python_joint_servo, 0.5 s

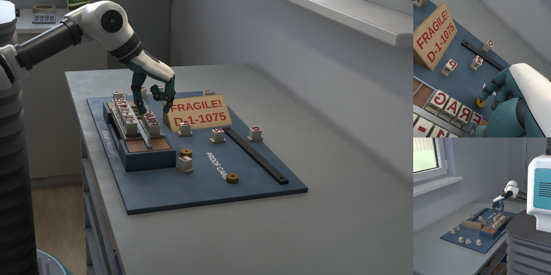R joints -4 35 122 26 -76 19, 421 -342 115, 0 0 -100, 100 -1 0, 22, tips 15 21 124, 15 73 125, 6 43 74, -10 40 66, -22 40 59. Torso joints 412. Base. Camera 153 -1426 548, 31 86 -41, 95 -32 5
arm.servo_j([-0.074, 0.616, 2.126, 0.456, -1.328, 0.328])
arm.gripper.move(0.022)
arm.move_thumb(0.015, 0.021, 0.124)
arm.move_index(0.015, 0.073, 0.125)
arm.move_middle(0.006, 0.043, 0.074)
arm.move_ring(-0.010, 0.040, 0.066)
arm.move_little(-0.022, 0.040, 0.059)
torso.move(0.412)
base.move(0.000, 0.000, 0.000)

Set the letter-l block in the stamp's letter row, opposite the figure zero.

arm.servo_j([0.051, 0.912, 1.745, 1.070, -1.087, -0.247])
arm.gripper.move(0.024)
arm.move_thumb(0.015, 0.019, 0.124)
arm.move_index(0.015, 0.075, 0.125)
arm.move_middle(0.006, 0.043, 0.073)
arm.move_little(-0.021, 0.039, 0.060)
